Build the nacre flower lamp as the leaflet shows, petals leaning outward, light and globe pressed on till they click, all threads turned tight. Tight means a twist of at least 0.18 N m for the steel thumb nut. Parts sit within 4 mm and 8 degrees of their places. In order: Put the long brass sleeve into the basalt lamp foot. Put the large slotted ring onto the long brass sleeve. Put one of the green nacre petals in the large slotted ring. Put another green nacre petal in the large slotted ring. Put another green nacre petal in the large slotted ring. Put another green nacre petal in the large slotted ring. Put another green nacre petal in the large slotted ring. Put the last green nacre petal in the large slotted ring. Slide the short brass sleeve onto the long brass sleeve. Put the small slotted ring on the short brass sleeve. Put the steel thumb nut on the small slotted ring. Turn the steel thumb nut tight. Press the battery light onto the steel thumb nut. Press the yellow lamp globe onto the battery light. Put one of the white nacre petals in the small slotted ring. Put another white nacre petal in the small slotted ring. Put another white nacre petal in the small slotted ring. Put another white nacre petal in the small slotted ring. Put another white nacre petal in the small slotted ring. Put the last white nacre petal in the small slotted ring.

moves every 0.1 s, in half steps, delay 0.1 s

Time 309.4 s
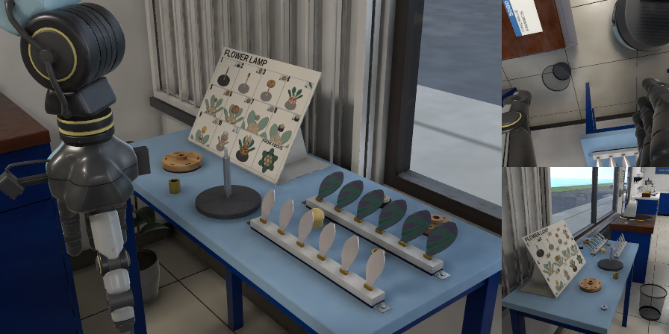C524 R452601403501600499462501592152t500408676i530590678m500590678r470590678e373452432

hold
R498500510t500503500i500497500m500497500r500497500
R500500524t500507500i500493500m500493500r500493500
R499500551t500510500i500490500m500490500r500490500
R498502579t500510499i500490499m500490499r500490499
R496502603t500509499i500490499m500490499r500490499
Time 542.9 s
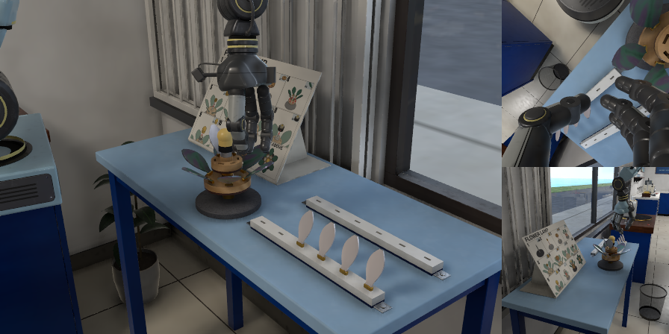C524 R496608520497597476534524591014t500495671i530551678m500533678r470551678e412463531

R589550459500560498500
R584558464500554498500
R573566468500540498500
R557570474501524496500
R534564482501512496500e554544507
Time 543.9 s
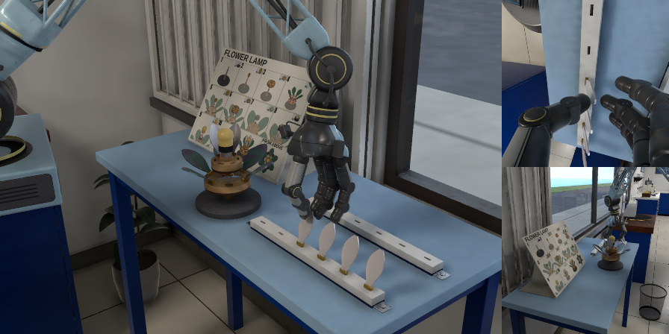C524 R523636506486597482579522558014t500495671i530551678m500533678r470551678e452488536

hold
hold
hold
hold
Rt500504498m500494502
R500500500m500488498
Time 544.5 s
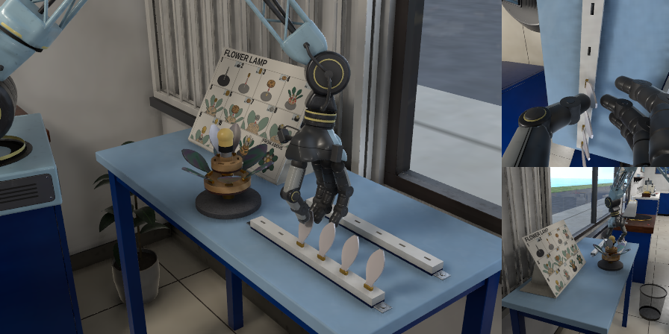C524 R523638506486597482579522558014t500495671i530551678m500533678r470551678e452489536

Rm500486497
Rm500486496
Rm500488497
Rm500487495
Rm500487495
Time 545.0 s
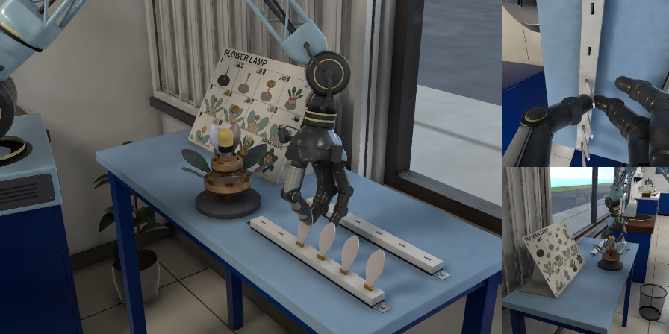C524 R523638506486597482578522558000t500498670i530551678m500519676r470551678e452489536

Rt500502500
Rt500503500m500488495
Rt500504500
Rt500506499
hold
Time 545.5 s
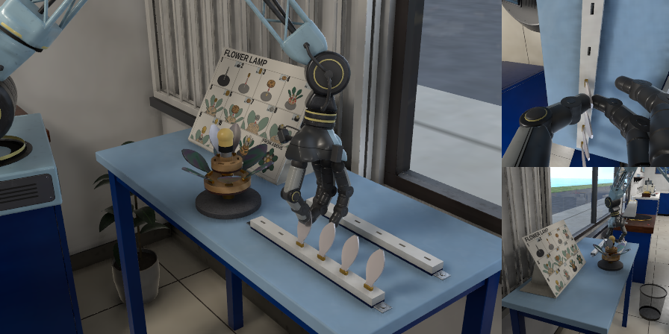C524 R523638506486597482579522558000t500496672i530551678m500517676r470551678e452489536

hold
R500496500
R500492500
R500482500
R500472502500498500500
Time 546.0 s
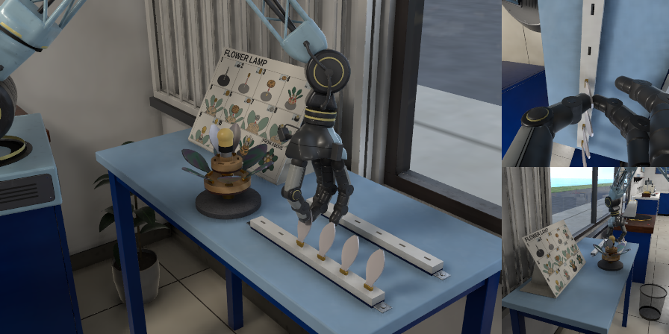C524 R523637506486597482578522558000t500497673i530551678m500517676r470551678e452488536

R496462501500492500500
R489452502500482500500
R473444505500462500500
R457438513500444500500
R443438522500432500500
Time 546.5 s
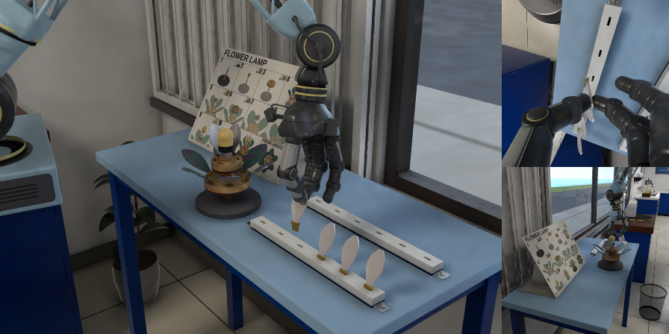C524 R519624507491597479564522574000t500497673i530551678m500517676r470551678e443480534

R435442533500424502500
R432448541500422502500
R431452547500422500500
R430458549500422500500
R432460551500422502500
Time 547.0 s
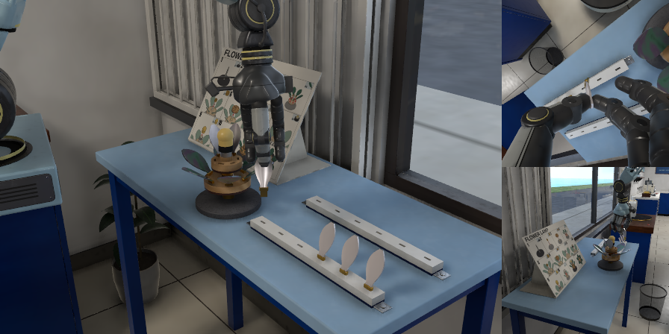C524 R501610517508597478498522598000t500497673i530551678m500517676r470551678e415464528

R433464555500422502500
R435466558502424500500
R435470560502424500500
R438474562502422502500
R444478565502424502500
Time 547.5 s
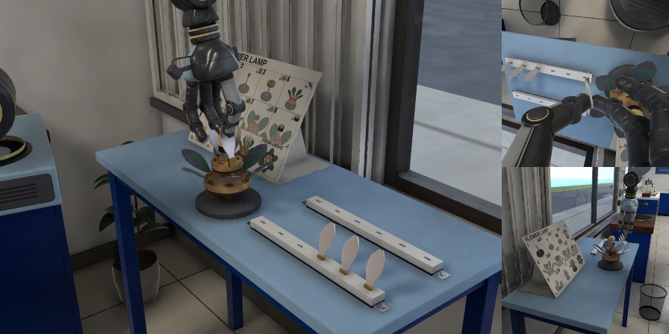C524 R483600533521597488432523570000t500497673i530551678m500517676r470551678e388456520

R448484566502426502500
R457496570502426502500
R467508573502428502500
R484524568502438502500
R498536559504452501500
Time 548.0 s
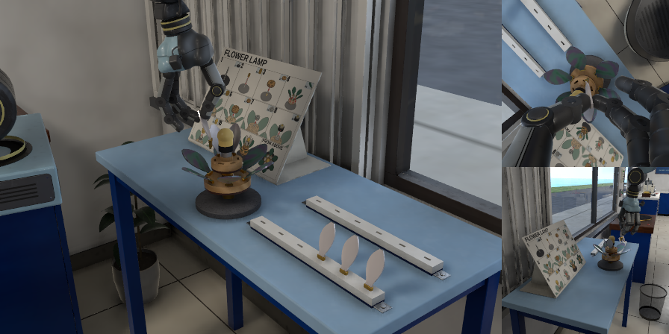C524 R471599553523597503403523509000t500497673i530551678m500517676r470551678e375454517

R507540542504470501500
R510536522502486502500
R506526509
R504516503502500500500
hold
